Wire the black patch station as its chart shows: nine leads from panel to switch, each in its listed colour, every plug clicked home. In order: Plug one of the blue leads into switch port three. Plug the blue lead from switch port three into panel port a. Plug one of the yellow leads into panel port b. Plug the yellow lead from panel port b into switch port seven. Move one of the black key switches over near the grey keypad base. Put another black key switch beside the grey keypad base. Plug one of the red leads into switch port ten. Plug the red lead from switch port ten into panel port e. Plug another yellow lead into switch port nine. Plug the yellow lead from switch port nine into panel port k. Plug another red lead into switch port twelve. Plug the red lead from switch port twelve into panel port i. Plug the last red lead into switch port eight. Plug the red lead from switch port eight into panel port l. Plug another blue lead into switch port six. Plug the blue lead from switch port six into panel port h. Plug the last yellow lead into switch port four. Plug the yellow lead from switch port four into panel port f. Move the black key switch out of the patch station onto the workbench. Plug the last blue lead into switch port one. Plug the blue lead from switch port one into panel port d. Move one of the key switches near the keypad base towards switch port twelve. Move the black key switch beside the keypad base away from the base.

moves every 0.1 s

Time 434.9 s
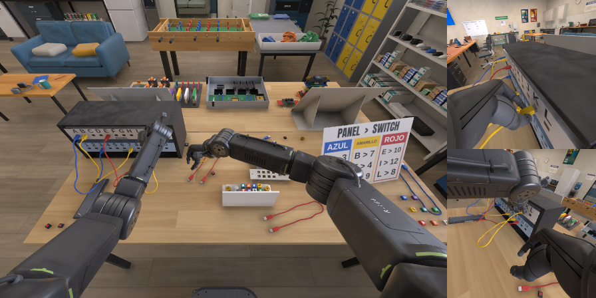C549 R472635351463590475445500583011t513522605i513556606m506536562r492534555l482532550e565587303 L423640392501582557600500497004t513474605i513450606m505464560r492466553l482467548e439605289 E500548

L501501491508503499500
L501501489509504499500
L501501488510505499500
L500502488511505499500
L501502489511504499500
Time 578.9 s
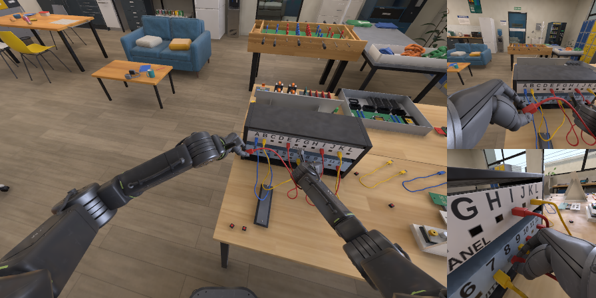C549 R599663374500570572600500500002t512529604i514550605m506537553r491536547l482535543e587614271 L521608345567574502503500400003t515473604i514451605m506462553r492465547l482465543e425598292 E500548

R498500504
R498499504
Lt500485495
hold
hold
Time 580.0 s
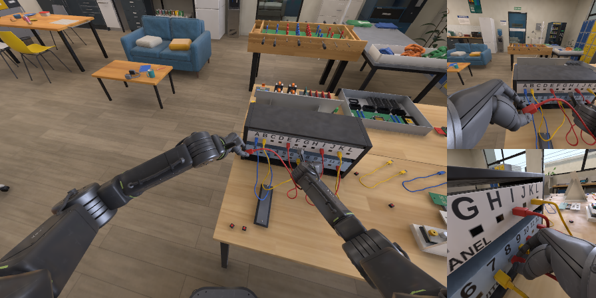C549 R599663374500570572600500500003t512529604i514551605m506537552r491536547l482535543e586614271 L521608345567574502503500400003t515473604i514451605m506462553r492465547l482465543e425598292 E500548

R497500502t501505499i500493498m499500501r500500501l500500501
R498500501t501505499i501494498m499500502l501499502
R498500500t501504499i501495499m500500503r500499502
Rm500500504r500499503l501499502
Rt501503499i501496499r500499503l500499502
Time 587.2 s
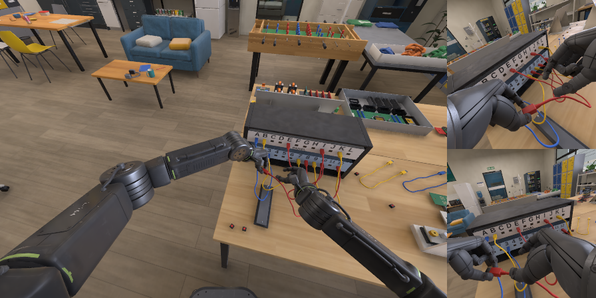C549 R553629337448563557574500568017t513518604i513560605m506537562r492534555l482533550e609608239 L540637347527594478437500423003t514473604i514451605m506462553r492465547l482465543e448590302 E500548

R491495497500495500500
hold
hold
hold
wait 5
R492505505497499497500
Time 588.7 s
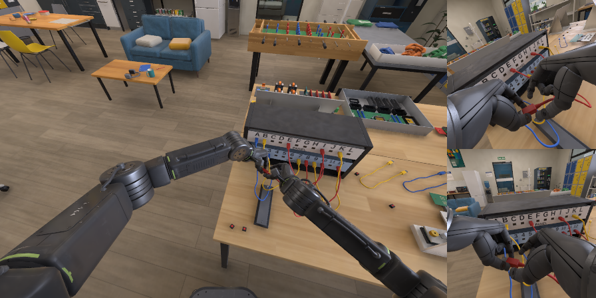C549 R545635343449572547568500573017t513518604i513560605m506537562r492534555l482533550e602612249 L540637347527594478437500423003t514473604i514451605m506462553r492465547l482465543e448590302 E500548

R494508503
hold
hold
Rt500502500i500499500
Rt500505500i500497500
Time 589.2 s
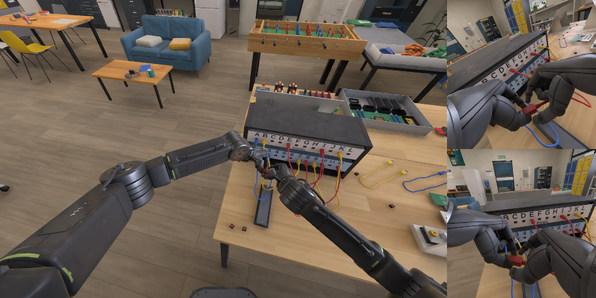C549 R544637344449572547568500573016t513519604i513559605m506537562r492534555l482533550e600613250 L540637347527594478437500423003t514473604i514451605m506462553r492465547l482465543e448590302 E500548

hold
Rt500504500i500497500
Rt500504500i500497500
hold
Rt500503500i500497500
Rt500504500i500497500
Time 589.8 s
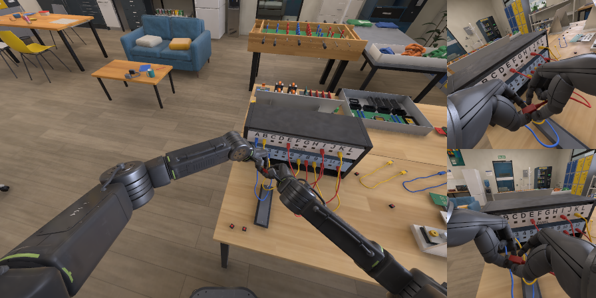C549 R544637344449572547568500573008t513525604i513555605m506537562r492534555l482533550e601613250 L540637347527594478437500423003t514473604i514451605m506462553r492465547l482465543e448590302 E500548

Rt500504500i500497500
Rt500504500i500497500
Rt500505500i500497500 L499499498
Rt500502499i500499500
Rt501506498i501495499r500500499
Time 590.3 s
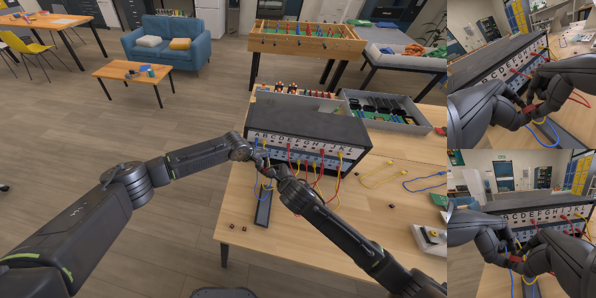C549 R544637344449572547568500573004t512528605i513552605m506537562r492534555l482533550e601613250 L540637347527594478437500423003t514472604i514451605m506462553r492465547l482465543e448590302 E500548

Rt501510496i501491497m500500497r500500497l500500498
Rt502512496i502489496l501500498
Rt502513496
Rm500500497r500500498l501500498
Rr500500498
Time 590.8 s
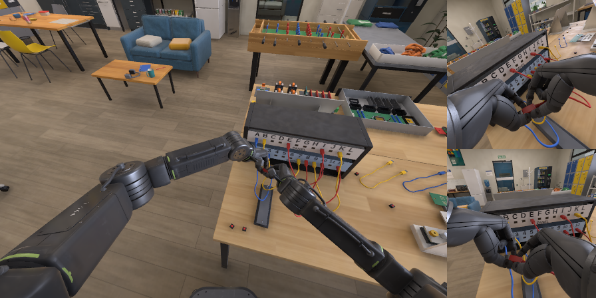C549 R544637344449572547568500573002t512529604i514551605m506537558r492534552l483533547e601613250 L540637347527594478437500423003t514472604i514451605m506462553r492465547l482465543e448590302 E500548

Rt502512496m500500497r500500498l500500498
hold
Rm500500498r499500498l500500498
hold
Rm500500498r500500498l500501498 Lt502489496i501511496
Lt501496499i500504499
Lt500501500i500499500
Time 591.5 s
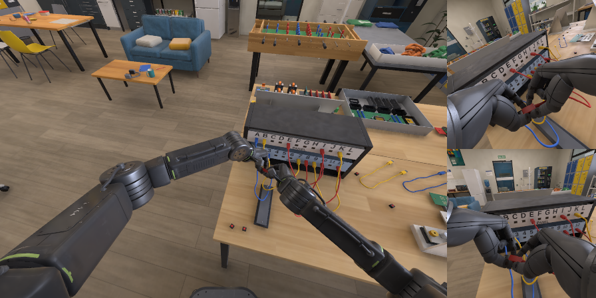C549 R544637344449572547568500573002t512529604i514551605m506537554r492534548l482534544e601613250 L540637347527594478437500423004t514473604i513450605m506462553r492465547l482465543e448590302 E500548

Rm500501499r500501499l500501499 Lt500501500
Lt500502500i500499500
Lt500503500i500498500
Lt500504500i500497500
Rt503512496r499501499l500501500 Li500496500
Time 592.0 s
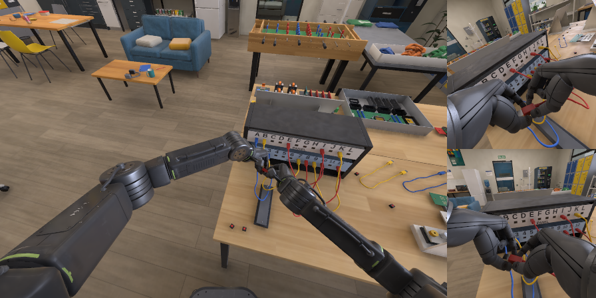C549 R544637344449572547568500573003t512529604i514551605m506538553r492535547l482535543e601613250 L540637347527594478437500423009t513477604i514447605m506462553r492465547l482465543e448590302 E500548

Li500498500
hold
hold
L498496500
L497492500t501500500
L496487502
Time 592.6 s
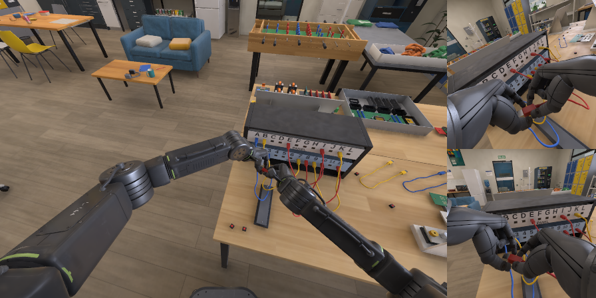C549 R544637344449572547568500573003t513529604i514551605m506538553r491536547l482535543e600613250 L540636347527594478437500423011t513478604i514446605m506462553r492465547l482465543e448590302 E500548

R500499499 L494482503t500499500i500499500m500501504r500500501l500500502
R508496499500503500500 L492475504i499498500m500501506r500501505l500501502e493486507
R518493500500507500500 L490468505t499500501m499501507r500500504l500502505
R530490501500511499500e510493497 L488462507m499500505r500501503l500501503
R540488501500515499500e512491497 L488460508m500500504r500500502
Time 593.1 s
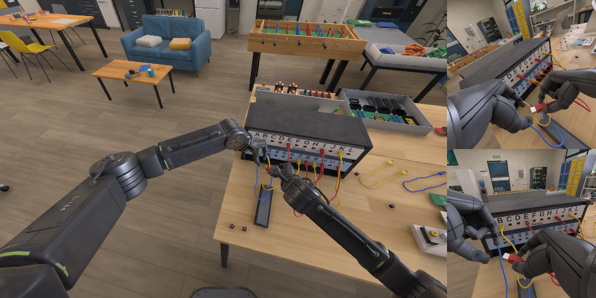C549 R549635344453572550573500569003t513529604i514551605m506538553r491536547l482535543e602612249 L537625350527594478437500422011t513478605i513444606m505464560r492465552l482467547e444584305 E500548

R552488502500519499500e513490495 L491470505m500500502l500500501
R561490503500523500500e512491493 Lr500500502l500500501
R567493503500526499500e510492494
R570496503499527499500e508494496 Lr500500502l501500501
R571498503499527499500e506495498 Lr500501502l501501502
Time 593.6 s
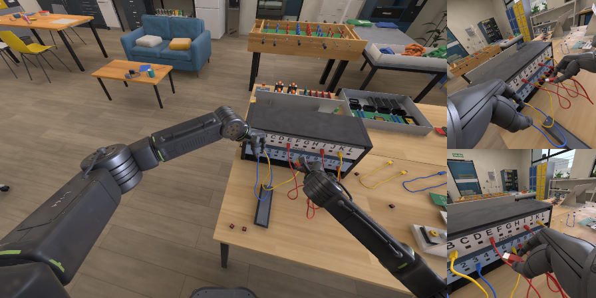C549 R576632346472573562591500541003t514529604i514551605m506538553r491536547l482535543e608607246 L535618352527594478437500423011t513478605i513443606m505464562r492466554l482467548e442580306 E500548

R571498504499527499500e504496501
R570499504500528499500e502497504 Ll500500501
R569500504500527499500e500498508
R565501504500525500500
R559501504499523500500e488509511
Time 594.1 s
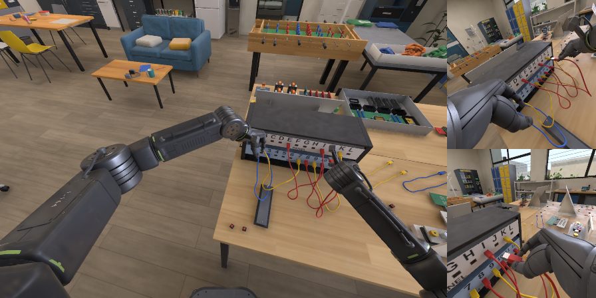C549 R608632349498574568600500503003t514529604i514551605m506538553r491536547l482535543e610606247 L535618352527594478437500423011t513478605i513443606m505464562r492466556l482467550e442580306 E500548

R550503503499520500500e481515512
R542504502499517499500t500511496i501489496r500501500e480515513
R533504501500514499500
R525504500500511499500
R515502500 L499499499
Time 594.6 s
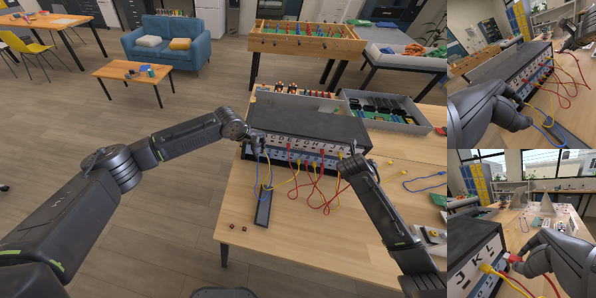C549 R627634350515574566598500478003t513529604i513551605m506538553r491536547l482535543e604610251 L535618351527594478437500423011t513478605i513443606m505464562r492466556l482467550e442580306 E500548

hold
R501499499500501500500
hold
hold
hold
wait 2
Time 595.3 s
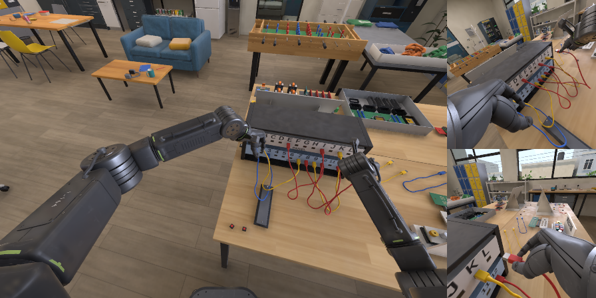C549 R629634350516574565597500476003t513529604i513551605m506538553r491536547l482535543e603610252 L535618352527594478437500423011t513478605i513443606m505464562r492466556l482467550e442580306 E500548

R499500499
R501503504500499500500
R502508511500497500500
R504511516499496500500
R504513518499496500500
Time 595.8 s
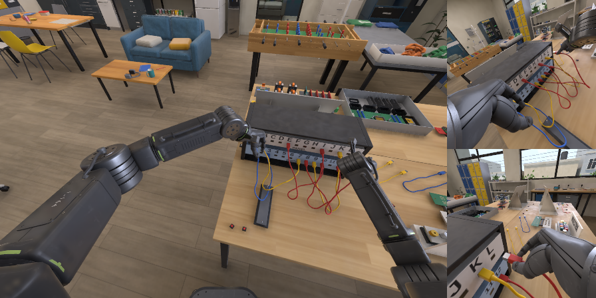C549 R630637355514575565598500479003t513529604i513551605m506538553r491536547l482535543e603610254 L535618352527594478437500423011t513478605i513443606m505464562r492466556l482467550e442580306 E500548

R504511516499496500500
R503509512
R501505507500498500500
hold
hold
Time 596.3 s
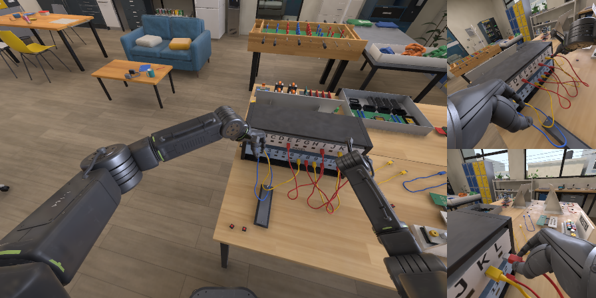C549 R631641359512575565598500482003t513529604i513551605m506538553r491536547l482535543e601610259 L535618352527594478437500423011t513478605i513443606m505464562r492466556l482467550e442580306 E500548

hold
R500499501
R500499503500501500500
R500499505
R500499505
R501498504
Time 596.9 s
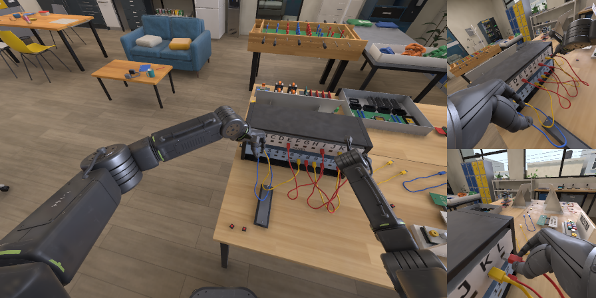C549 R632641361512575565598500481003t513529604i513551605m506538553r491536547l482535543e600609261 L535618352527594478437500423011t513478605i513443606m505464562r492466556l482467550e442580306 E500548

R501498503
R500498502
R500498502
R499499503
R499499504
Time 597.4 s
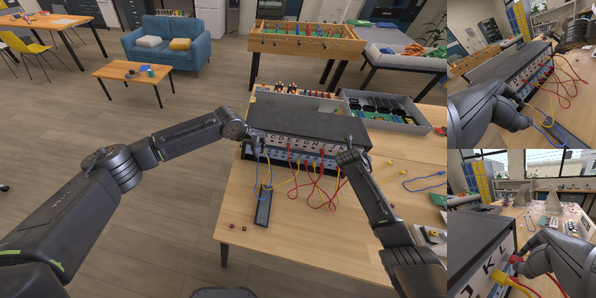C549 R632641362512575565598500481002t512530604i513551605m506538553r491536547l482535543e600609263 L535618352527594478437500423011t513478605i513443606m505464562r492466556l482467550e442580307 E500548

hold
hold
hold
hold
Rt505509498i502488496
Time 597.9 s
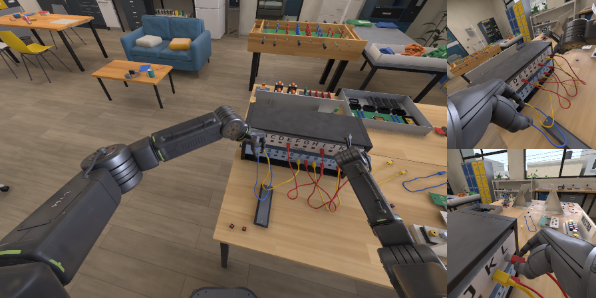C549 R632641363512575565598500481002t510530603i513552605m506538553r491536547l482535543e599609263 L535618352527594478437500423011t513478605i513443606m505464562r492466556l482467550e442580307 E500548

hold
hold
hold
hold
R499499500
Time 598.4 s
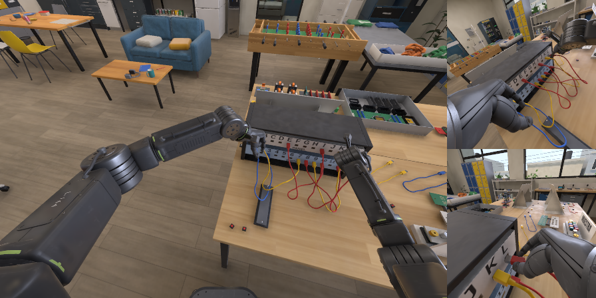C549 R632641363512575565598500481003t512529604i513551605m506538553r491536547l482535543e599609263 L535618352527594478437500423011t513478605i513443606m505464562r492466556l482467550e442580306 E500548

Rt503511496
hold
hold
hold
R498499498
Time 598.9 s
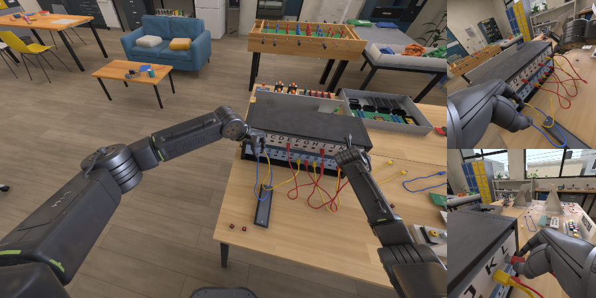C549 R632641363512575565598500481003t512530604i513551605m506538553r491536547l482535543e599609263 L535618352527594478437500423011t513478605i513443606m505464562r492466556l482467550e442580307 E500548

R498499496
R498499495
R498499494
R498498493
R498498494
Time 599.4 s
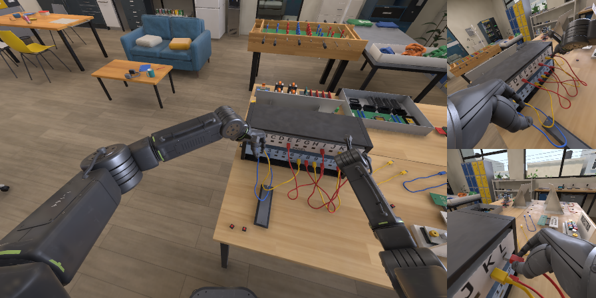C549 R632641361512575565598500481003t514529604i513551605m506538553r491536547l482535543e600609261 L535618351527594478437500423011t513478605i513443606m505464562r492466556l482467550e442580306 E500548

R498499495
hold
Rt500511497
hold
hold
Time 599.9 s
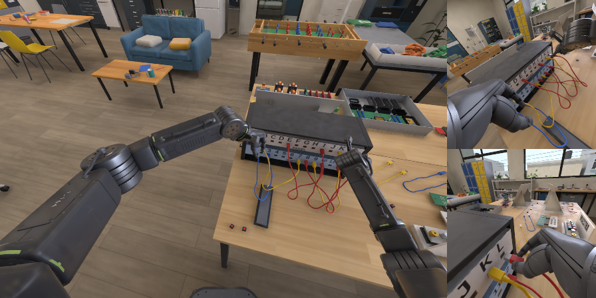C549 R631641360512575565598500481003t514529604i513551605m506538553r491536547l482535543e600610260 L535618352527594478437500423011t513478605i513443606m505464562r492466556l482467550e442580306 E500548

R499498499497501498500
R499498500493503497500
R499498500491504498500
R498498501490504500500
R498498501491504501500t499511496
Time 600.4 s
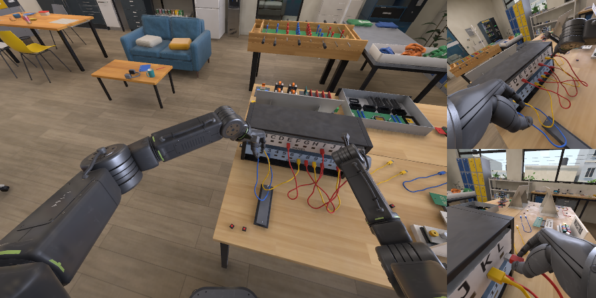C549 R632641361516581557597496478003t514529605i513551605m506538553r491536547l482535543e599609264 L535618352527594478437500423011t513478605i513443606m505464562r492466556l482467550e442580306 E500548

R499498500493503502500
R499498499496502501500
hold
hold
hold
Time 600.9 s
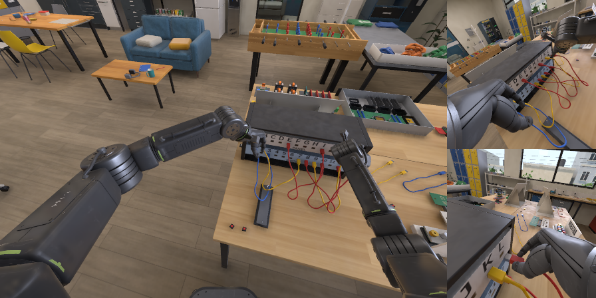C549 R632641361517584551597496475003t513529604i513551605m506538553r491536547l482535543e597608268 L535618351527594478437500423011t513478605i513443606m505464562r492466556l482467550e442580306 E500548

R500498500502501502500
R500497502504501503500
R501498503504501503500
R500498503e501497504
R500499503
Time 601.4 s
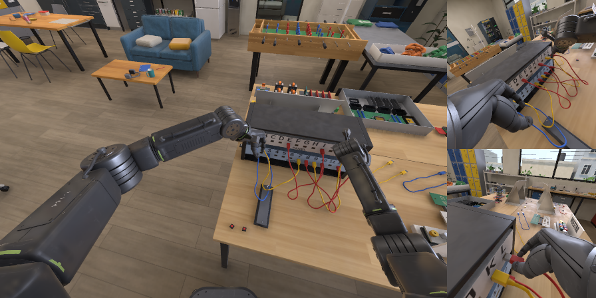C549 R632640362515583554597500474003t513529604i513551605m506538553r491536547l482535543e597607268 L535618351527594478437500423011t513478605i513443606m505464562r492466556l482467550e442580306 E500548

R500499502
R500499502
R500498502
R500498502
R499498503
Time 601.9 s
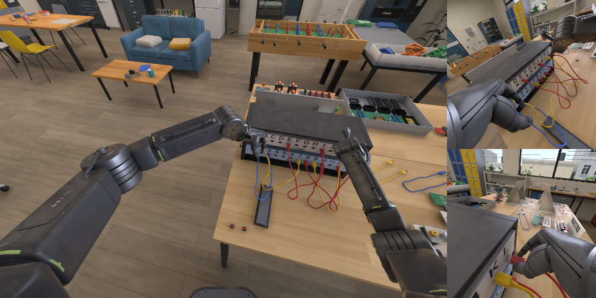C549 R633640364515583554596500474003t512529604i513551605m506538553r491536547l482535543e598606270 L535617352527594478437500423011t513478605i513443606m505464562r492466556l482467550e442580306 E500548

R499499502
hold
hold
hold
R499501501t502513496i502486495
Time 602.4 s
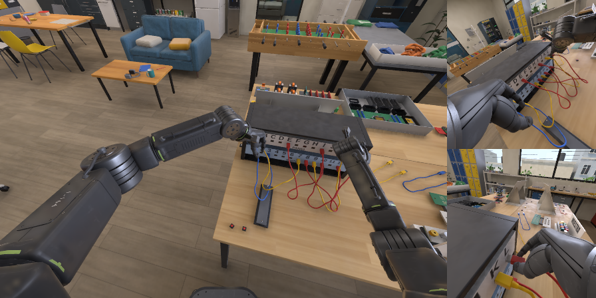C549 R633640364515583554596500474002t511530604i513551605m506538553r491536547l482535543e597606271 L535617352527594478437500423011t513478605i513443606m505464562r492466556l482467550e442580307 E500548

R498502502t504521492i504479491
R498502503t504523490i504477489
R498501504
R499500504
R498500504i503476489
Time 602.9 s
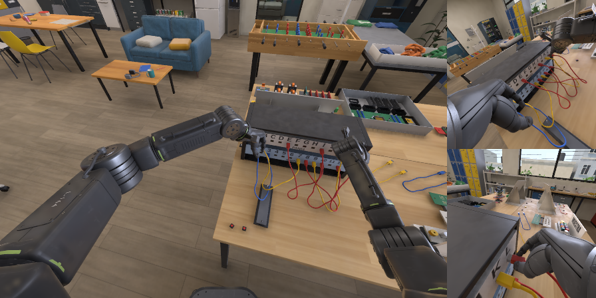C549 R633641365515583554596500473001t511531604i515551605m506538553r491536547l482535543e597606272 L535617352527594478437500423011t513478605i513443606m505464562r492466556l482467550e442580307 E500548

R498499504
hold
R498500504
Rt506521491
hold
hold
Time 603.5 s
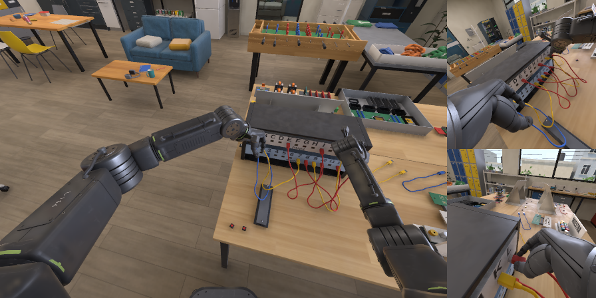C549 R633641366515583554596500473001t511531604i514552605m506538553r491536547l482535543e596606273 L535617352527594478437500423011t513478605i513443606m505464562r492466556l482467550e442580307 E500548

Rt506515495i502482493
R498500502t505510497i501486495
Rt505507498i501490497
R498500501t505505499i501492498
Rt504504499i501494498r500500501
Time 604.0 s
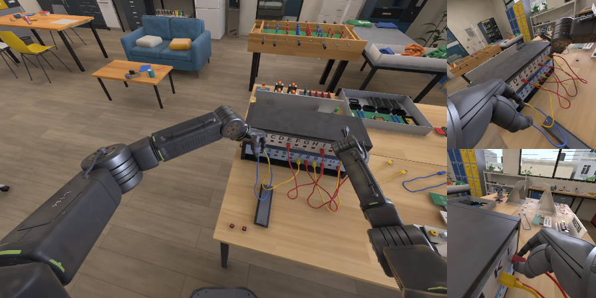C549 R633641366515583554596500474002t512530604i513552605m506538553r491536547l482535543e596606272 L535617352527594478437500423011t513478605i513443606m505464562r492466556l482467550e442580307 E500548

Rt503503500i501495499m500499502r500499502l501499501
Rt502502499i501496499m500499503l501499502
R498499499t501502499i500497499m500499503r500499503l501499503
R498499498t500501499m500500503
Rt500501500m499500503r500499502l500499502
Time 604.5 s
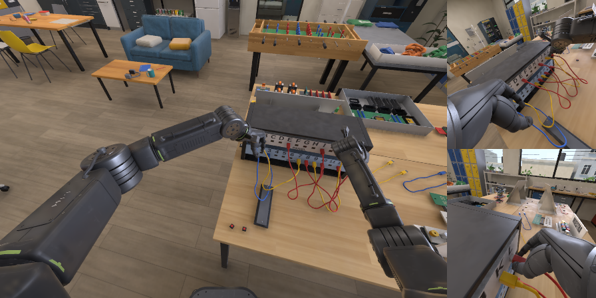C549 R632641365515583554596500474003t513529604i513553605m506537556r491535550l482534546e596606272 L535617352527594478437500423011t513478605i513443606m505464562r492466556l482467550e442580306 E500548

R499499498i500498500r500499502l500499502
Rm500500502
hold
Rr500500501
R499499498501500499500m500500501l500500501
R498499497r500500501
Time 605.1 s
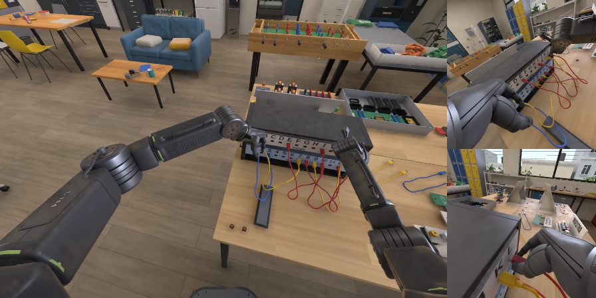C549 R633641365515582555597500474004t513528605i513553605m506537559r492534553l482533548e597606271 L535617351527594478437500423011t513478605i513443606m505464562r492466556l482467550e442580306 E500548

R498499496502499499500
R498500494503498499500
R498500492505497499500m500500501
R498500490508496498500t499501499
R497500488510495498500
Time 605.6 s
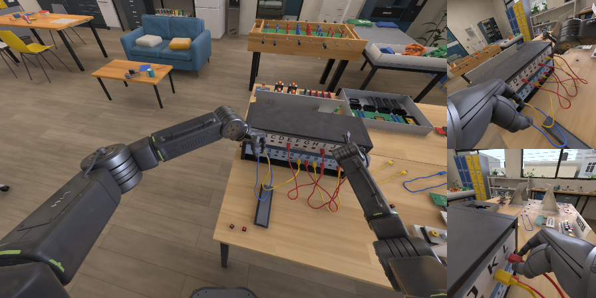C549 R632641363514578561597500478004t513528604i513553606m506537560r492534553l482533548e598608266 L535617351527594478437500423011t513478605i513443606m505464562r492466556l482467550e442580306 E500548

R497501487511494498500
R497501488510494498500
R497501489510495498500
R497500492507496499500t500502500
hold
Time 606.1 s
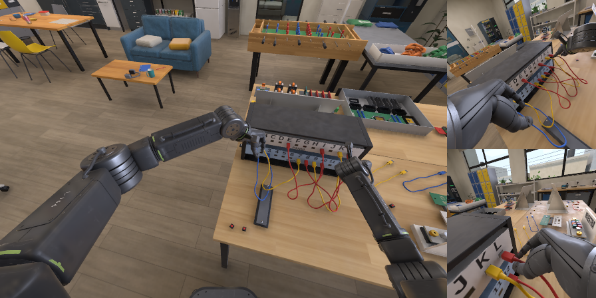C549 R631642359511569572599500485002t512530604i513551605m506537561r492534553l482533548e601611256 L535617352527594478437500423011t513478605i513443606m505464562r492466556l482467550e442580306 E500548

Rt500500501i500499500m500500502r500500502l501500502
Rt500503500i500496500
hold
Rt500504500i500495500
Rt501500500i500499500
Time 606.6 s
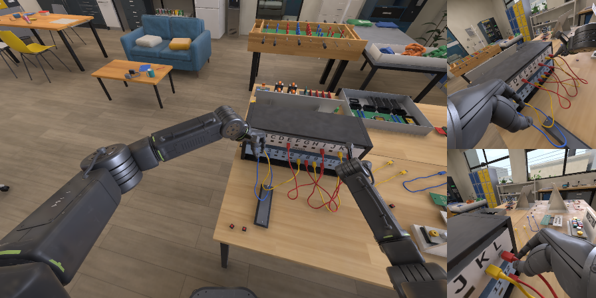C549 R631642359510568572599500485000t512532605i513548606m506537562r492534555l482533550e601611255 L535617352527594478437500423011t513478605i513443606m505464562r492466556l482467550e442580306 E500548

R499499499503499499500t500505498i501494498m500500499r500500499l500500499
R500500498509495498500t501511496i502488496m500500497r500500497l500500498e504500490
R500501499512494498500t501513496i502486495
R500500501511494499500m500500497l501500498
R500500504507496500500m500500497r500500498l501500498
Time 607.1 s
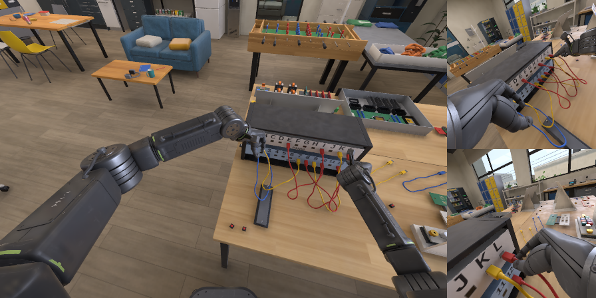C549 R631642359507559580600500492000t513533604i513548606m506537559r492534553l483533548e602611251 L535617352527594478437500423011t513478605i513443606m505464562r492466556l482467550e442580307 E500548

R500499508r500500498
R500499510m500500497r500500498l500500498
R500499512r500500498l500500498
R500500514
R500500515m500500498r500500498l500500498
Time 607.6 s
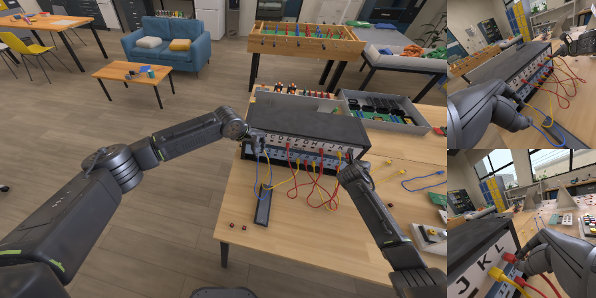C548 R632642363506558582600500493000t510533604i513547606m506537556r492534550l482533545e602612254 L535617353527594479437501423011t513478605i513443606m505464562r492466556l482467550e443581308 E500548

R499500517
R499500516
R500501517m500501498r500501499l500501499
hold
R499502517
hold
